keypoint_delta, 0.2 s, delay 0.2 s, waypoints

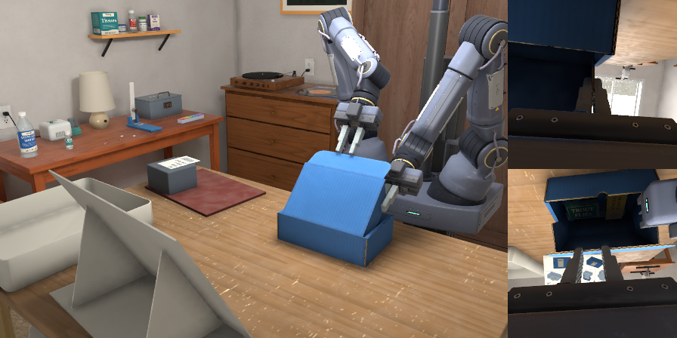R 231 361 1165, -38 77 -51, 80 0 -60, 26. L 297 458 1033, -54 40 -74, 81 3 -58, 2. Base. Camera 570, 0 33 94, 100 1 0

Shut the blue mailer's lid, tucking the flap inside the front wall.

R499501499504501499497501504 L500498500521503486482502514 B500500500
